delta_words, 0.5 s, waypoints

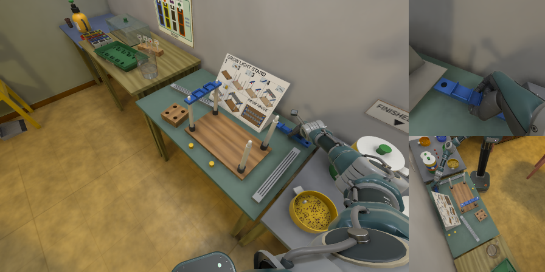R 460 712 573, -23 93 27, 76 0 65, 17, tips 15 24 124, 16 68 125, 7 43 68, -10 40 61, -21 40 55. Base. Head -15 52. Camera 738, 0 79 61, 100 0 0

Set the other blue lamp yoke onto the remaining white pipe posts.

R up 34 near 1 close 14t500507498i500493498m500501495r500501497l500501497 B500500500 E500499
